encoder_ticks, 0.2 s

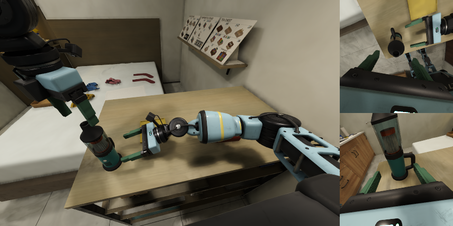R joints 96 31 -90 105 -55 18 -57, 451 91 90, 0 96 -27, 100 0 -1, 90. L joints 136 38 -82 104 111 -105 -143, 449 166 267, 0 0 -100, -55 -84 0, 88. Torso joints 415. Base. Camera 191 -18 468, 72 -16 -67, -22 -98 0
3139,2397,1024,3239,1425,2255,1401,90,3590,2480,1113,3236,3309,853,422,88,415,0,0,2048

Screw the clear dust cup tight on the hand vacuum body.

3136,2408,1036,3244,1432,2272,1394,90,3589,2480,1112,3236,3308,853,423,88,415,0,0,2048
